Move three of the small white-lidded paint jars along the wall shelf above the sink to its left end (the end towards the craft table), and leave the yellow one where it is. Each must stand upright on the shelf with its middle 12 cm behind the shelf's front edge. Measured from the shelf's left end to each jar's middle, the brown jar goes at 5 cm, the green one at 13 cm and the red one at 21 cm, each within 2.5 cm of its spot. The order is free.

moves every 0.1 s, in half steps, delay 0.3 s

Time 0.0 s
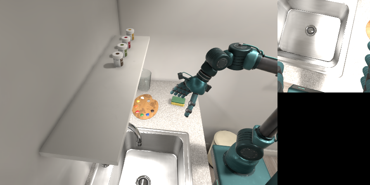C539 R549643409452587492490504599126t500424645i535574647m512574647r488574647l465574647

hold
R491488505500502502500t500503500i500496500m500496500r500496500l500496500
R479470515501506506500t500507500i500493500m500493500r500493500l500493500
R464452525502510512500t500510500i500490500m500490500r500490500l500490500
R453438531502514514500t500510500i500490500m500490500r500490500l500490500
R444430536501516516500t500509499i500490499m500490499r500490499l500490499
R437424539503516519500t500508499i500489499m500489499r500489499l500489499
R435424540505516521500t500507500i500489500m500489500r500489500l500489500
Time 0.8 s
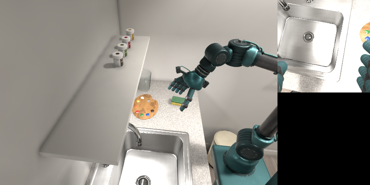C539 R543636413447585495495503600115t500432645i535565647m512565647r488565647l465565647

R431424542505516521500t500506499i500489500m500489500r500489500l500489500
R429426541503516521500t500507499i500494500m500494500r500494500l500494500
R429428541503516521500t500508499i500495500m500495500r500495500l500495500
R427430541505516521500t500509500i500497500m500497500r500497500l500497500
R424432543505514521500t500501500i500499500m500499500r500499500l500499500
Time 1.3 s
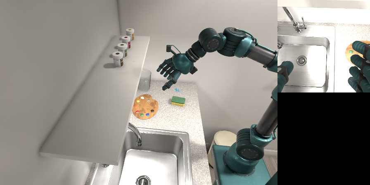C539 R528618423435576504508501600092t500440645i535551647m512551647r488551647l465551647

R425436541505514519500t500508501i500495500m500495500r500495500l500495500
R424438543505514519500t500501500i500499500m500499500r500499500l500499500
R429444538505512519500t500505500
R436452535505510517500t500507499i500498500m500498500r500498500l500498500
R447462526506508515500t500517499i500495500m500495500r500495500l500495500
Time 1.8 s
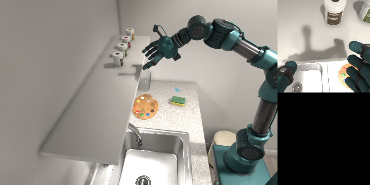C539 R507598435424563517522500598079t500448645i535545646m512545646r488545646l465545646

R456470521504508511500t500502500i500501500m500501500r500501500l500501500
R471478516503506509500t500499500
R485492508
hold
hold
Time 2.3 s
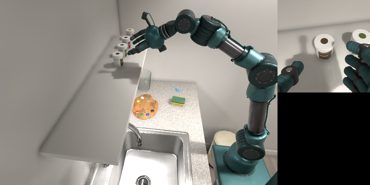C539 R492587443419553525530500595067t500457645i535542647m512542647r488542647l465542647

hold
R483516505
R464532513
R449546516
R449546516
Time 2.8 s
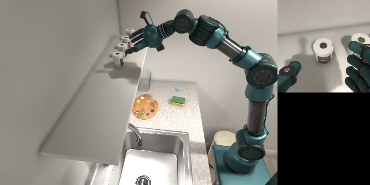C539 R491587443418551526530500595074t500453645i535545647m512545647r488545647l465545647

R451544517
R459536514
R468528511
R474522508
R485512504
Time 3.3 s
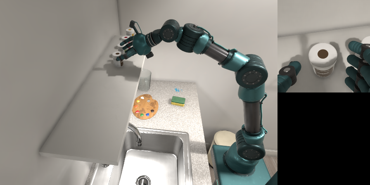C539 R478598447418552526530500595074t500453644i535545647m512545647r488545647l465545647

hold
R500500500
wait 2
Rt500503500i500496500m500496500r500496500l500496500
Rt500507500i500493500m500493500r500493500l500493500
Rt500510500i500490500m500490500r500490500l500490500
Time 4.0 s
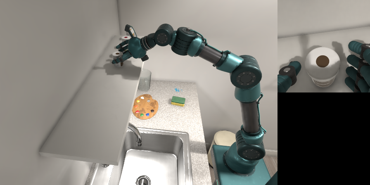C539 R474602449418551526530500595074t500453644i535545647m512545647r488545647l465545647

Rt500512500i500489500m500489500r500489500l500489500
Rt500512500i500489500m500489500r500489500l500489500
Rt500502500i500499500m500499500r500499500l500499500
Rt500510498i500496499m500496499r500496499l500496499
Rt500502500i500498500m500498500r500498500l500498500
Ri500499500m500499500r500499500l500499500
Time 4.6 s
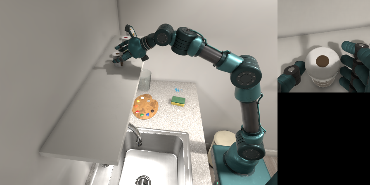C539 R474601449418551526530500595052t500463645i535533647m512533647r488533647l465533647

Rt500508499i500498500m500497500r500498500l500498500
Rt500517496i500495499m500493499r500495499l500495499
Rt500523493i500492498m500490498r500492498l500492498
Rt500519494m500489498
Rt500515495i500494499m500485497r500490498l500494499
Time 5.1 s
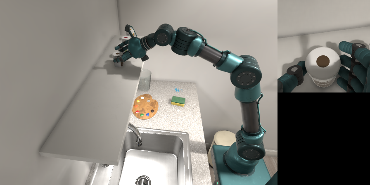C539 R474601449418551526530500595046t500467644i535530646m512532647r488530646l465530646

R502492500t500510497i500498500m500489498r500492499l500496500
R504478499t500507499i500501501m500490499r500493500l500498501
R515468496t500505500m500491499r500495500l500500501
R526466492t500503500i500503501m500492499l500501500
R528474490t500502500i500503501m500493499r500497499l500502500
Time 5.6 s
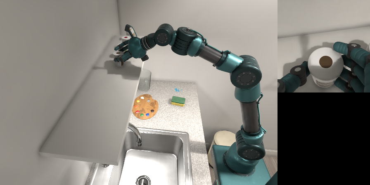C539 R474601449418551526530500595040t500473643i535522645m512533647r488530646l465525645

R515486494t500501500i500503501m500494499
Rr500498499
Rt500501500i500502500r500499500
Rm500495499
R499500496m500494499
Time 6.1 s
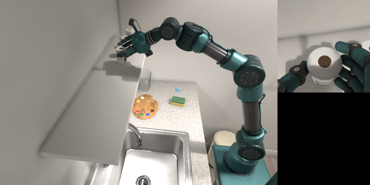C539 R479594447418551526530500595042t500470644i535525646m512532647r488529647l465526646

R496500475500496500500t500503499m500493499r500498500
R492500450500492500500t500504499
R488498423500486500500i500499500
R484500406500484500500t500505499
R484500394500482500500
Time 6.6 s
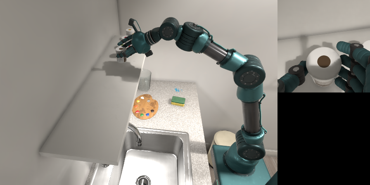C539 R479595446418551526530500595043t500469645i535527646m512532647r488529647l465527646

R483500388500480500500
R481498386500480500500
R481498386498480500500
R479500385498478500500
R481500388500480500500
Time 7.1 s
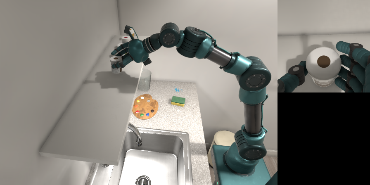C539 R474595421415551513515500599043t500469644i535526646m512531647r488529647l465527646

R479500385500480500500
R482498384500480500500
R479500385500480500500t500504499m500494499
R480500383500480500500
R479500385498482502500
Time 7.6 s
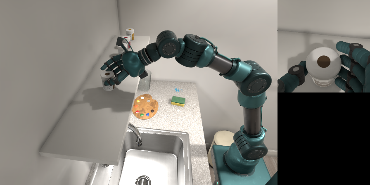C539 R469594390414552498498500600043t500469644i535526646m512531647r488529647l465527646

R481500388498482502500
R481500388500482500500
R480500394500484500500
R479504402500486500500
R476508417500488500500
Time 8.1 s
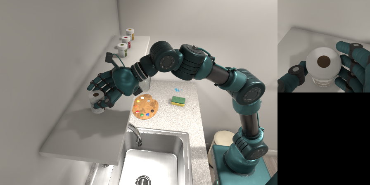C539 R464594360416551484481500598043t500469644i535526646m512531647r488529647l465527646

R471516441500492500500
R469524463500494502500
R478528482
R491524495
R498514500
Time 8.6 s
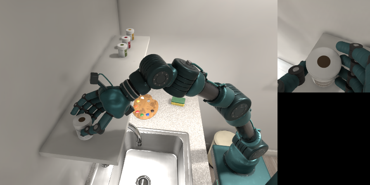C539 R458596337419552475470500595043t500469644i535526646m512531647r488529647l465527646

hold
hold
hold
Rt500502500m500497500
Rt500501500m500499500r500499500
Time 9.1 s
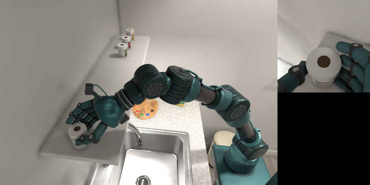C539 R455601334418551473469500595043t500469644i535526646m512531647r488529647l465527646

Rt500499500i500501500m500501500r500501500
Rt500499500l500501500
Rt500498500i500502500m500501500r500502500l500502500
Ri500502500m500501500r500502500l500503500
Rt500494500i500506500m500505500r500506500l500506500
Rt500490499i500510500m500507499r500508499l500509500
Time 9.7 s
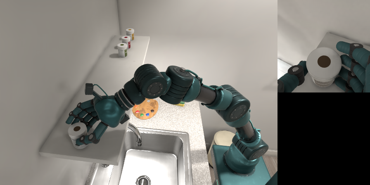C539 R456601334418551473469500595045t500468645i535527646m512533647r488529647l465527646

Rt500492500r500507500
Rt500495500m500502500
Rl500503500
Rm500499500
hold
hold
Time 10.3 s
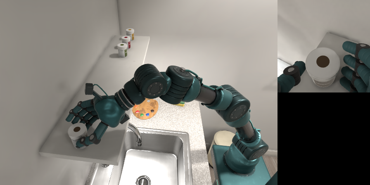C539 R456601334418551473469500595060t500461644i535537646m512539647r488537647l465536646

R519488507t500496500i500504501m500503500r500503500l500504501
R540476514t500493500i500507501m500506500r500507500l500507501
R562462530500502500500t500493500i500507500m500507500l500507500
R568460547500504498500m500505500
R566460569500508498500
R555472588500512498500m500501500
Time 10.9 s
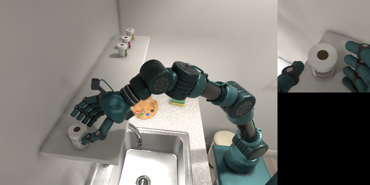C539 R461598336418551473469500595066t500457644i535542647m512542647r488542647l465542647

R543480600500514498500
R530488606500516498500
R521494611501518496500
R519496612501520496500
R517496612501520496500
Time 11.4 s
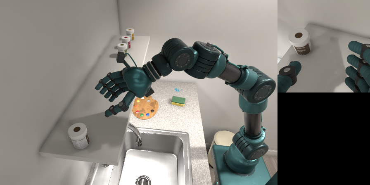C539 R475590355417552480476500597073t500454644i535545646m512545647r488544647l465545646

R517496610500520498500
R515496610500520498500
R517498612500520498500
R517498612501520496500
R517496612501522496500
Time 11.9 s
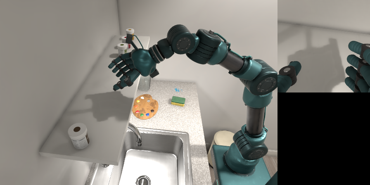C539 R480589387416554495495501600073t500453644i535545646m512545647r488545647l465545646

R515496610500522498500
R515498610500522498500
R517498612500522498500
R515498612500520498500
R517496612500520498500
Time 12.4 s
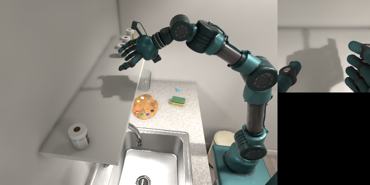C539 R484588416418556510513501599073t500453644i535545646m512545647r488545647l465545646

R515498610501520496500
R516496604500520498500
R515498599500518498500
R513496585500516498500
R509498574500514498500
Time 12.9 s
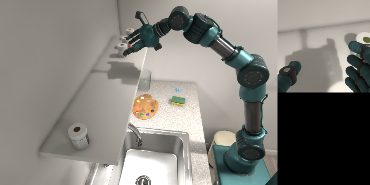C539 R489588445422558525530500595073t500453644i535545646m512545647r488545647l465545646

R507498556500512500500
R506500541500508500500
R505498523
hold
hold
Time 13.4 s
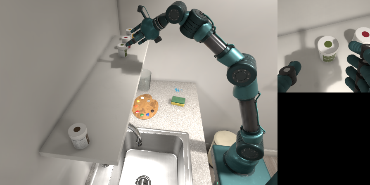C539 R492587465426559534542500591073t500453644i535545646m512545647r488545647l465545646

hold
R485516508
R467532515
R454546519
R456544520
R458542520
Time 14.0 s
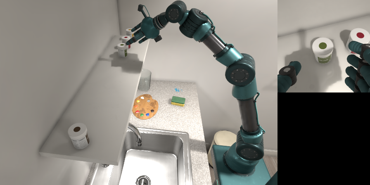C539 R491588467427558535543500590073t500453644i535545646m512545647r488545647l465545646

R465536517
R472528512
R480520509
R489512504
hold
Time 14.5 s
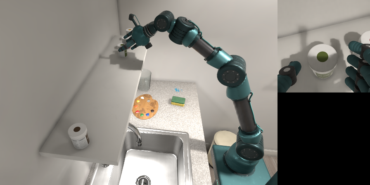C539 R480599472427559534543500590073t500453644i535545646m512545647r488545647l465545646

R500500500
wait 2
Rt500503500i500496500m500497500r500497500l500496500
Rt500507500i500493500m500493500r500493500l500493500
Rt500510500i500490500m500490500r500490500l500490500
Rt500512500i500488500m500488500r500488500l500488500
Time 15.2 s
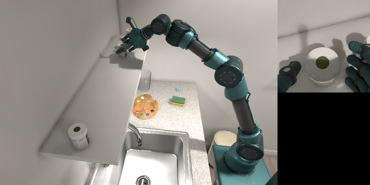C539 R478602473427559535543500590073t500453644i535545646m512545647r488545647l465545646

Rt500512500i500489500m500488500r500489500l500489500
Rt500503500i500499500m500499500r500499500l500499500
Rt500511498i500496499m500496499r500496499l500496499
Rt500502500i500498500m500498500r500497500l500498500
Ri500499500m500499500r500499500l500499500
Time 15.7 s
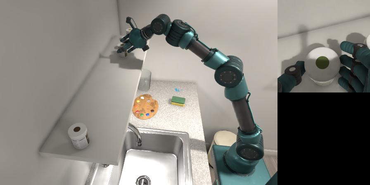C539 R477602473427559535543500590051t500463645i535533647m512533647r488533647l465533647

Rt500508499i500498500m500496500r500497500l500498500
Rt500517495i500495499m500493498r500494498l500495499
Rt500521493i500493498m500491498r500492498l500493498
Rt500515495i500495499r500494498l500495499
Rt500512497i500496500m500488498r500491499l500496500
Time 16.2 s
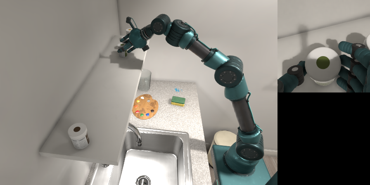C539 R478602473427559535543500590045t500468644i535530646m512531647r488530647l465530646

R500492500t500509498i500499500m500489498l500498500
R504478499t500507499i500500501l500499501
R513468494t500506499i500502501m500492499r500494499l500501500
R526466488t500504500m500493499r500495499
R526474488t500503499i500502500m500494499r500497499l500502500
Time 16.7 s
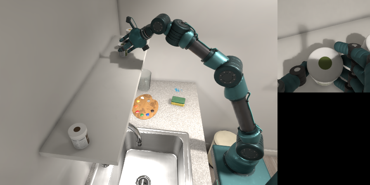C539 R478601473427559535543500590041t500472643i535523645m512532647r488530647l465525645

R513486492t500502500i500503501l500502501
R502498498t500502500m500495500l500502501
Ri500502500m500494499
hold
R501498496t500504499
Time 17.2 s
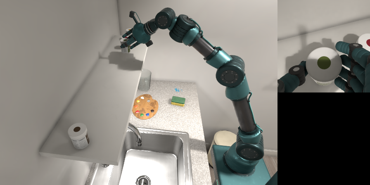C539 R482595471427558535543500590042t500470644i535526646m512532647r488529647l465527646

R497498477500496500500
R493500452500492500500t500505499i500499500
R489500429500490500500l500499500
R486500411500486500500t500506499
R483500400500484500500
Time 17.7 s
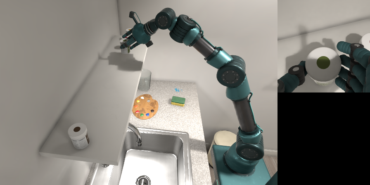C539 R482595468426559533541500591043t500469644i535528646m512531647r488529646l465527647

R484500392500482500500
R482500392500480500500
R482498392500480500500t500504499m500495499l500501500
R481502392498480498500i500501500r500498500
R483498390498482500500t500503499m500496499
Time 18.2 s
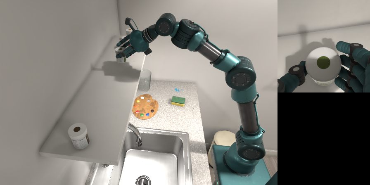C539 R478595443422558523529500596042t500470644i535527646m512531647r488529646l465526647

R484498392500482500500m500495499
R483498390500480500500t500504499
R482500392500480500500t500505499i500499500m500494499r500497500
R482500392500480500500t500506499l500499500
R483500390500480500500t500507499
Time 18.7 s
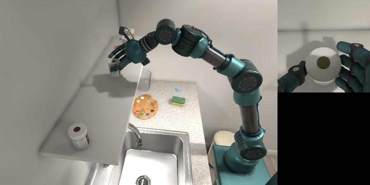C539 R473595418420559511514500599043t500469644i535527646m512531647r488529647l465527647

R481500392498482500500r500497499
R482500392498482500500t500506499
R482500392500482500500t500504499m500495499
R482500396500482502500t500503499i500501500r500498499
R481502400500484502500r500498500l500501500
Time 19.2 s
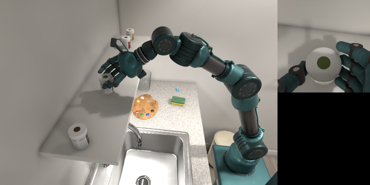C539 R468595386419559496495500600042t500470644i535527646m512531647r488529647l465527647

R479504414500486500500t500503500
R477510426500488500500t500504499m500494499
R473518451t500506499i500499500r500497500l500499500
R472524469498496500500
R480528489
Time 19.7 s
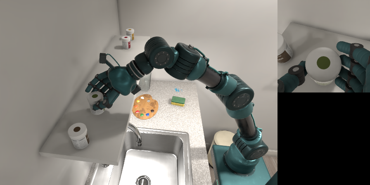C539 R463595361421559485481500598043t500469644i535527646m512531647r488529647l465527647

R490526496r500497499
R500512500t500505499m500495499l500501500
Rt500504499i500501500r500498499
Rt500503500
hold
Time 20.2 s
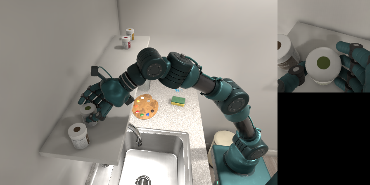C539 R459601355421559483479500598042t500469644i535526646m512531647r488528647l465526647

Rt500504499
R500502500t500502500m500497500r500499500
Rt500501500m500501500r500501500
Rt500499500
Ri500501500m500501500r500501500l500501500
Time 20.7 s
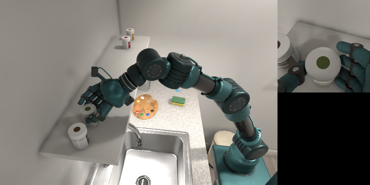C539 R459602355421559483479500598043t500469645i535527646m512531647r488529647l465527647

Rt500499500i500502500m500501500r500501500l500502500
Rt500498500m500501500r500502500l500503500
Rt500495500i500506500m500505500r500505500l500506500
Rt500492500i500509500m500508500r500508500l500509500
Rm500506500l500508500
Rm500503500
hold
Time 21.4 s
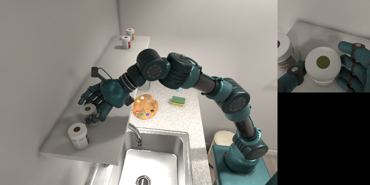C539 R458602355421559483479500598049t500466645i535531646m512534647r488532647l465531647

Rm500499500
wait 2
R519484505t500496500i500504501m500503500r500503500l500503500
R541470512t500493500i500507501m500506500r500507500l500507500
R561454526500502502500t500493500i500507500m500507500l500507500
R566454543500504500500
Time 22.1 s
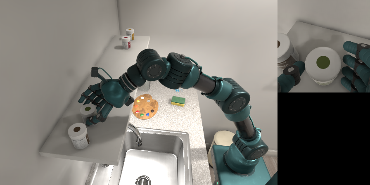C539 R459602355421559483479500598060t500460645i535537646m512538647r488538647l465538647

R566456567500508500500
R553470587500514498500
R540480604500518500500
R529490610502518500500
R523496613502520500500
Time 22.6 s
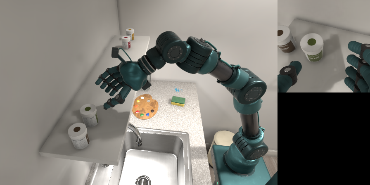C539 R474591366420558486483500599073t500454645i535544646m512545647r488544647l465544647

R517498612500520500500
R517498614500520500500
R516498616500522500500
R517498614500522500500
R517500612500522500500
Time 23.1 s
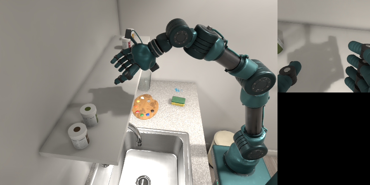C539 R480589392419558498498500600073t500454645i535545646m512545647r488544647l465544647

R519498614500522500500
R517498612502522500500
R516500616502522500500
R517500614500520500500
R515498614500520500500
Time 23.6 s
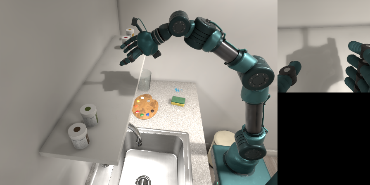C539 R485588422419558513517501599073t500453645i535545646m512545647r488544647l465545647

R515498614500522500500
R517498614502522500500
R517500614502520500500
R518498608502518500500
R514500603500518500500
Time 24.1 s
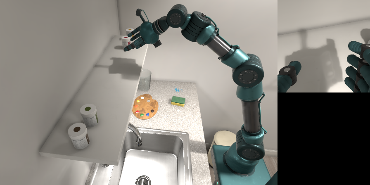C539 R490588455424558529536501593073t500453645i535545646m512545647r488544647l465545647

R512498589500516500500
R510500577500512500500
R509498558502510500500
R505500543502508500500
R503498521
